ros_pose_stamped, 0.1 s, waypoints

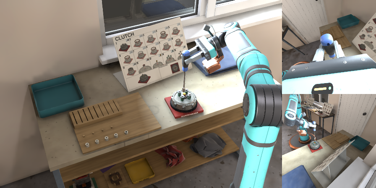R 578 -252 304, 42 82 -39, 89 -46 1, 33. Camera -161 671 1103, 57 -50 -65, -68 -74 -2
pose: {position: {x: 0.5781, y: -0.2523, z: 0.3043}, orientation: {x: -0.710, y: -0.437, z: -0.473, w: 0.285}}
gripper: {position: 0.0326}

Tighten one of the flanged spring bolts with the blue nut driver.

pose: {position: {x: 0.5792, y: -0.2513, z: 0.2908}, orientation: {x: -0.709, y: -0.432, z: -0.478, w: 0.288}}
gripper: {position: 0.0001}
